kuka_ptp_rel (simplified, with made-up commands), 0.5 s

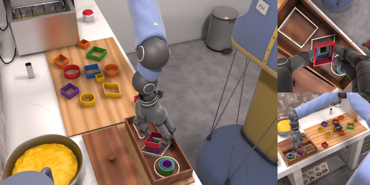R joints 106 6 -113 89 -68 25 53, 737 126 90, -16 3 -99, -49 87 11, 45, tips 0 -34 177, 15 34 178, -15 33 178. Torso joints 641. Base. Camera 1139 752 958, -35 -66 -67, -88 47 0

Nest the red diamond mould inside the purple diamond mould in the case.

PTP_REL {A1 -0.28, A2 0.26, A3 0.00, A4 3.22, A5 0.89, A6 -4.84, A7 2.80}
GRIP(30.3)
